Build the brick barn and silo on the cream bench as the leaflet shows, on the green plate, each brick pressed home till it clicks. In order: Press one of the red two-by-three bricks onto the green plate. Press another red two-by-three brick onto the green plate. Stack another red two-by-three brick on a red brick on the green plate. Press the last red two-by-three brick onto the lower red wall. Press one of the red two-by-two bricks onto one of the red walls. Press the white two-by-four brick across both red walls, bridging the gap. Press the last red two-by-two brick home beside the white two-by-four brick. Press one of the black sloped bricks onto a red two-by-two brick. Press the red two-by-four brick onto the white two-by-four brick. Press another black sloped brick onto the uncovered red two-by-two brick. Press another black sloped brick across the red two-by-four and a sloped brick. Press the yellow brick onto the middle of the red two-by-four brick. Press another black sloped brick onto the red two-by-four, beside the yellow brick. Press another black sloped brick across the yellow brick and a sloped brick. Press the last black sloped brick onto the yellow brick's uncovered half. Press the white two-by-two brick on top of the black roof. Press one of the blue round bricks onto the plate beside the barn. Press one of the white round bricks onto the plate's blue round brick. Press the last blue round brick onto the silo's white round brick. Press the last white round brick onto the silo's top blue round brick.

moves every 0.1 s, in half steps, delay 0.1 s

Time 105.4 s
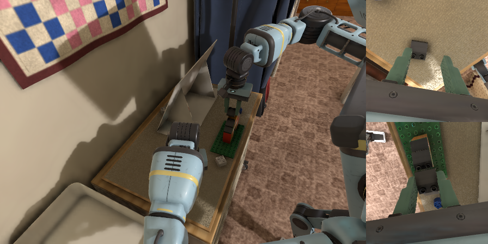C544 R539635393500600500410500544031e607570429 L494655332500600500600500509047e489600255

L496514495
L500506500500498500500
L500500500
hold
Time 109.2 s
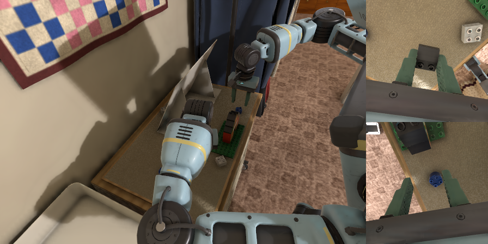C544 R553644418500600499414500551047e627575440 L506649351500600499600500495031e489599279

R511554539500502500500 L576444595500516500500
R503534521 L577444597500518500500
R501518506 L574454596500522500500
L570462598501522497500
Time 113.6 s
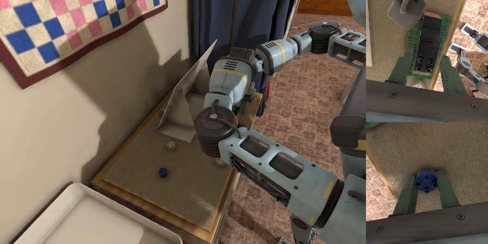C544 R557666431500600499415500553031e630586442 L543637400500600500589500455043e514591329

L470484428498476501500
L463508409500464500500
L464536400500452500500
L467556403500444500500
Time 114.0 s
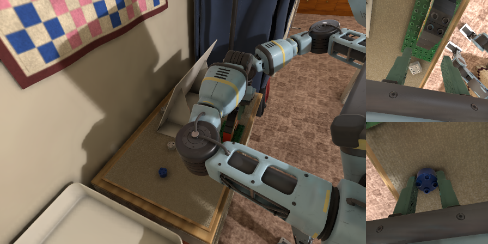C544 R557666431500600499415500553031e630585442 L536634383500600500597500474047e504591317

L470572410497442499500
L471578421497442499500e469544417
L474576437500450500500e479538430
L479566453500462500500e488534444
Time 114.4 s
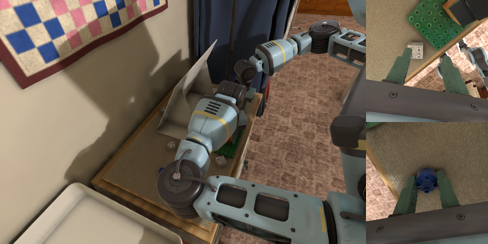C544 R557666431500600499415500553031e630585442 L530647367500600500599500511047e495601299

L485546472500476500500
L489528485500488500500
L495514494
hold
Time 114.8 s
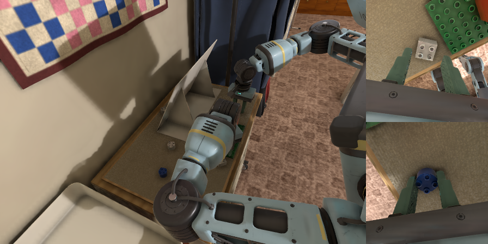C544 R557666431500600499415500553031e630586442 L526658359500600500595500531047e493606290

hold
hold
L498510501
L498520501498502501500
L498530501
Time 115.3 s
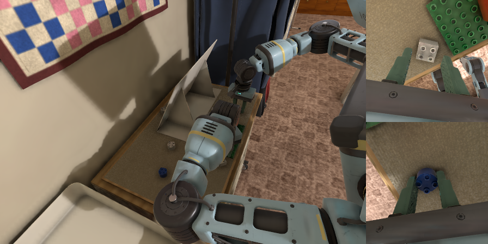C544 R557666431500600499415500553031e630586442 L526660359500600500595500531047e493607290

L500532500
L500524500
L500514500
hold
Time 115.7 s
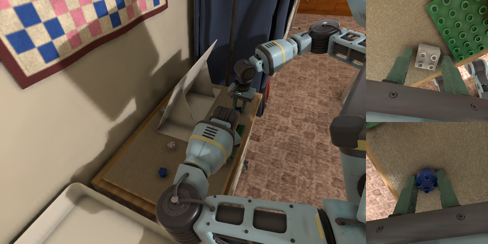C544 R557666431500600499415500553031e630586442 L526665359499600499595501530047e494610290

hold
L498500501500500500460
L498500501500500500460
L500500500500500500460
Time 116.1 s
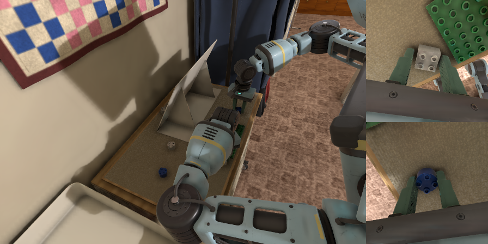C544 R557666431500600499415500553031e630586442 L526666359499600499595501530034e494610290

hold
hold
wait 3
L500482504
L499460513500502500500
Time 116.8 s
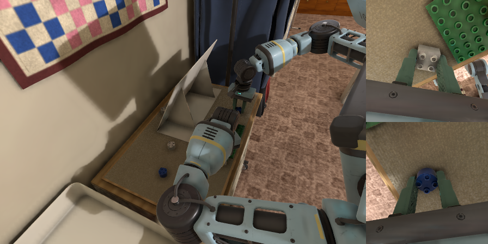C544 R557666431500600499415500553031e630586442 L526666359499600499595501530031e494610290

L500428535500508500500
L503406556500516500500e506446557
L512392569499530498500e513436573
L521394576500542500500e524436581
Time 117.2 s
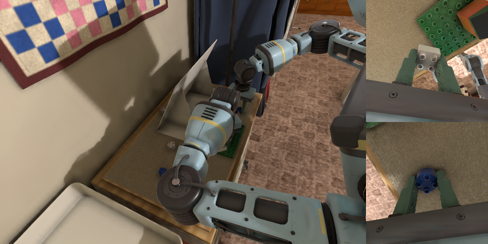C544 R557666431500600499415500553031e630585442 L527649368499600500598501522031e494603297

L535410583500556500500e536440589
L545430589500566500500e550452591
L550464587500566500500e556468585
L548494582502558499500
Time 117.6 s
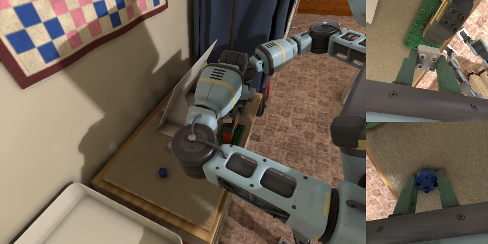C544 R557666431500600499415500553031e630585442 L533632384500600499599500485031e502591315

L533514560502538499500
L518514536502520499500
L507510515501508502500
L502504504
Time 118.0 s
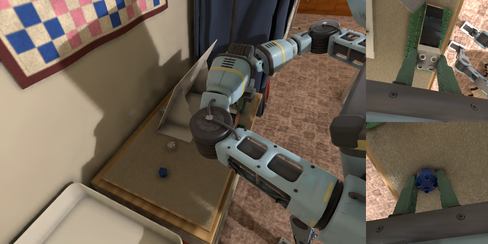C544 R557666431500600499415500553031e630586442 L541633397500600499590500456031e512589327

L500500500500500500500
hold
L500502500
L499508498
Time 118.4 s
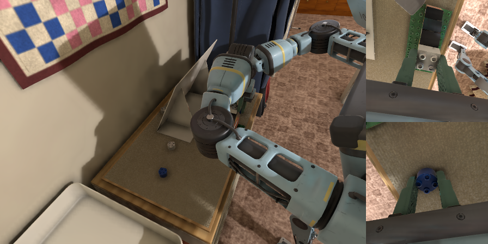C544 R557666431500600499415500553031e630586442 L541633397499600499589500455031e512589327

L499512498
L502508499
hold
L502504504500502500500
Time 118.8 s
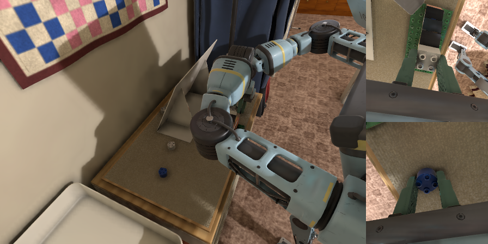C544 R557666431500600499415500553031e630586442 L542634397499600499590500455031e512590327

L497506503
L498514501
L500522500
L500528500
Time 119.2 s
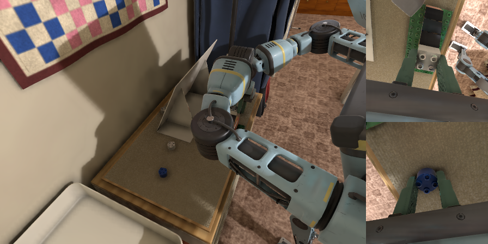C544 R557666430500600499415500553031e630586442 L542635397499600499589500455031e512590327

L500530500
hold
hold
L500516500
L500504500499500498512
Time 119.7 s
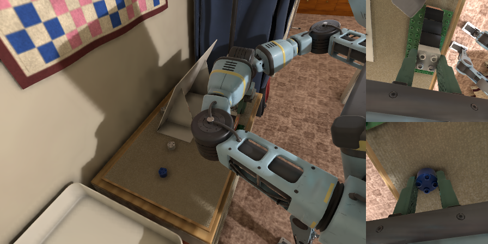C544 R557666430500600499415500553031e630586442 L542635397499600500589501455031e512591327

L500502500
L498498501500500500500
hold
hold
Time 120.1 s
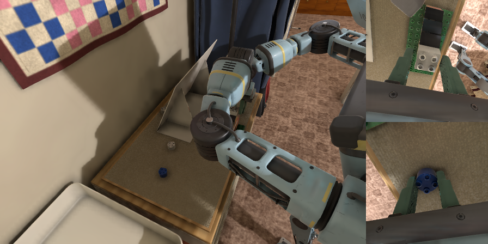C544 R557666430500600499415500553031e630586442 L542636397499600499589500455043e512591327

L500500500
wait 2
L497482499
R496500502 L494464496
R487490499500502500500 L477458484502496499500
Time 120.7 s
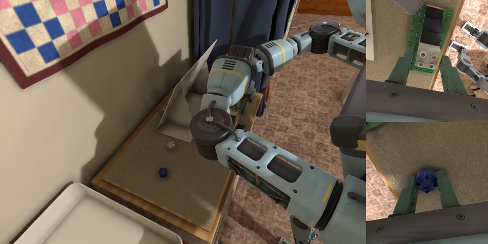C544 R557666430500600499415500553031e630586442 L541633397499600500589500455043e512590327

R469476494 L455468468504492498504
R440458479500506500500 L424488449507488497500e443498431
R417448461500510500500 L401510437507484497500e436510411
R405446440502512499500 L386528437507482497500e441524404
